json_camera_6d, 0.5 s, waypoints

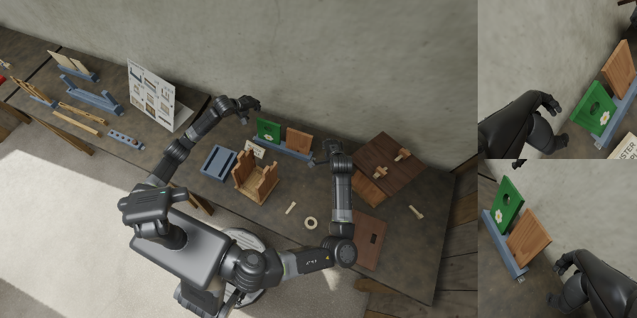R 398 -25 1152, 20 26 94, -2 -96 27, 42, tips 15 18 125, 24 75 126, 6 76 125, -10 40 66, -21 39 60. L 63 -218 1225, 20 30 93, -73 68 -7, 42, tips 15 -19 124, 24 -75 125, 6 -75 125, -10 -40 66, -21 -39 59. Base. Camera 1251, -13 -45 -89
{"right": {"position": [0.398, -0.025, 1.152], "rotation": [-0.979, 0.074, 0.191, -0.019, -0.962, 0.274], "gripper": 0.042, "thumb": [0.015, 0.018, 0.125], "index": [0.024, 0.075, 0.126], "middle": [0.006, 0.076, 0.125], "ring": [-0.010, 0.040, 0.066], "little": [-0.021, 0.039, 0.060]}, "left": {"position": [0.063, -0.218, 1.225], "rotation": [0.654, 0.670, -0.352, -0.731, 0.679, -0.065], "gripper": 0.042, "thumb": [0.015, -0.019, 0.124], "index": [0.024, -0.075, 0.125], "middle": [0.006, -0.075, 0.125], "ring": [-0.010, -0.040, 0.066], "little": [-0.021, -0.039, 0.059]}, "base": [0.000, 0.000, 0.000]}

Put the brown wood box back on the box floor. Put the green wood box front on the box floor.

{"right": {"position": [0.352, -0.099, 1.134], "rotation": [-0.955, -0.258, 0.148, 0.293, -0.902, 0.317], "gripper": 0.042, "thumb": [0.015, 0.018, 0.124], "index": [0.024, 0.075, 0.126], "middle": [0.006, 0.075, 0.125], "ring": [-0.010, 0.040, 0.067], "little": [-0.020, 0.039, 0.060]}, "left": {"position": [0.129, -0.198, 1.217], "rotation": [0.798, 0.405, -0.447, -0.548, 0.795, -0.259], "gripper": 0.041, "thumb": [0.015, -0.018, 0.124], "index": [0.024, -0.075, 0.125], "middle": [0.006, -0.076, 0.125], "ring": [-0.010, -0.040, 0.066], "little": [-0.021, -0.040, 0.060]}, "base": [0.000, 0.000, 0.000]}
